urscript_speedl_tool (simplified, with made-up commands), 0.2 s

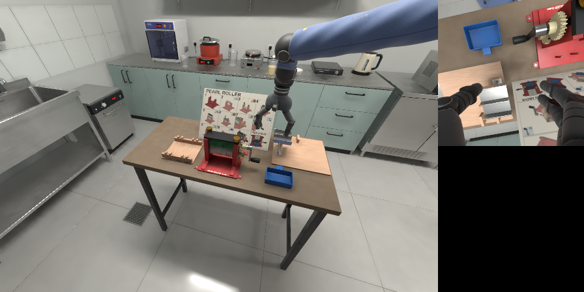R 257 468 706, -1 100 0, -85 -1 52, 114, tips 0 -69 177, 15 67 178, -15 67 178. Base. Head 2 39. Camera 648, 0 63 77, 100 0 0

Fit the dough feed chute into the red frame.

speedl(in_tool([-0.038, -0.029, -0.002, 0.03, 0.01, -1.10]), a=5)
rq_move(64)
set_thumb([0.000, 0.000, 0.000])
set_index([0.000, 0.000, 0.000])
set_middle([0.000, 0.000, 0.000])
set_base([0.000, 0.000, 0.00])
set_head([0.00, 0.00])
